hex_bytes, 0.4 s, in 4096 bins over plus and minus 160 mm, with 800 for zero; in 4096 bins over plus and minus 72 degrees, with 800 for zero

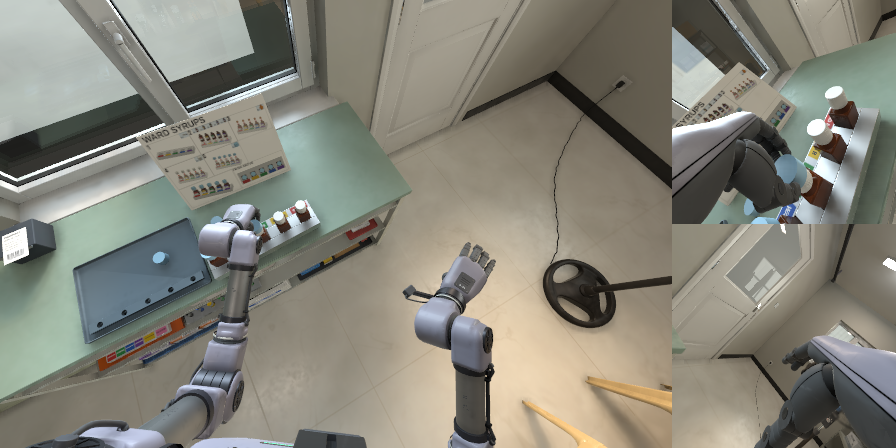R 325 671 142, 42 85 33, 49 -52 70, 96, tips 15 -12 123, 26 105 124, 5 106 125, -16 106 122, -40 102 103. L -260 762 291, -2 100 3, -3 3 -100, 34, tips 15 -22 124, 23 -71 125, 5 -71 125, -12 -42 56, -28 -40 51. Base. Camera 916, 0 93 36, 100 0 0

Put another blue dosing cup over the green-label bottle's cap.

8008008008008008000008008008008008008008008008008008008008008008008048068BE800800800CD2800800800800800800800800800800800800800800800800800800
